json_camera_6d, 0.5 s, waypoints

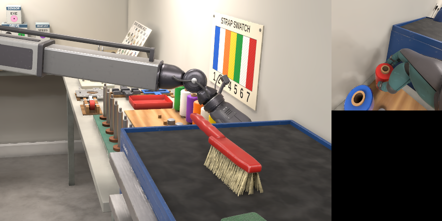R 233 89 1405, 37 76 53, 58 25 -78, 47, tips 15 14 122, 23 76 123, 6 76 123, -8 29 71, -16 30 61. Base. Camera 589, 4 -96 -28
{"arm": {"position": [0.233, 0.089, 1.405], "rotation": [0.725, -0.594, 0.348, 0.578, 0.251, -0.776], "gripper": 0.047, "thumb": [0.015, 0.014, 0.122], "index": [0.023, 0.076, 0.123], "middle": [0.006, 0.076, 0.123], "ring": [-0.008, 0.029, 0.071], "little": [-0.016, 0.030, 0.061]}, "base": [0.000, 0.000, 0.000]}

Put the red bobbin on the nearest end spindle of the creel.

{"arm": {"position": [0.180, 0.018, 1.380], "rotation": [0.725, -0.595, 0.348, 0.578, 0.251, -0.776], "gripper": 0.032, "thumb": [0.017, 0.039, 0.116], "index": [0.022, 0.064, 0.122], "middle": [0.006, 0.064, 0.120], "ring": [-0.008, 0.028, 0.065], "little": [-0.016, 0.031, 0.058]}, "base": [0.000, 0.000, 0.000]}
